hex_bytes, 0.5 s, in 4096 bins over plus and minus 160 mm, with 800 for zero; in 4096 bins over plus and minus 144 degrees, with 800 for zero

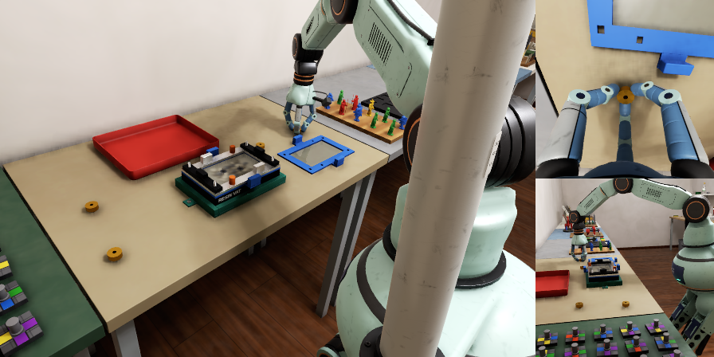R 134 494 1047, 1 100 -1, -94 1 -33, 20, tips 0 -17 147, 16 9 146, -15 9 146. Base. Camera 509, 4 55 83, 100 -8 0

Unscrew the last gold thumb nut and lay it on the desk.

7FE8007E9800800800B8C8006FE83C90289B855712889847800800800
